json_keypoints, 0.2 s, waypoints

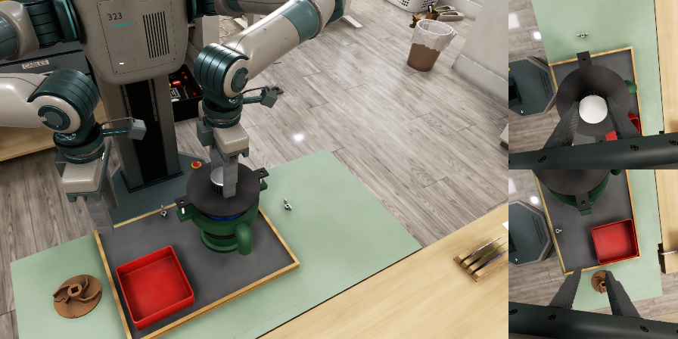R 624 -233 200, 0 0 -100, 93 -37 0, 48. L 639 -2 197, 0 0 -100, 100 -6 0, 54. Base. Camera 1121 -231 781, -59 37 -72, 49 87 5
{"right": {"points": [624.0, -233.1, 319.9, 592.4, -220.2, 199.9, 655.5, -245.6, 199.8]}, "left": {"points": [639.2, -2.2, 317.2, 675.4, -4.4, 197.1, 602.0, -0.3, 197.4]}, "base": [0.0, 0.0, 0.000]}

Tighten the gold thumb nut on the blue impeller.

{"right": {"points": [623.9, -233.0, 320.0, 592.3, -220.1, 200.0, 655.5, -245.6, 200.0]}, "left": {"points": [639.1, -2.9, 312.3, 670.3, -4.4, 192.1, 606.5, -1.4, 192.5]}}
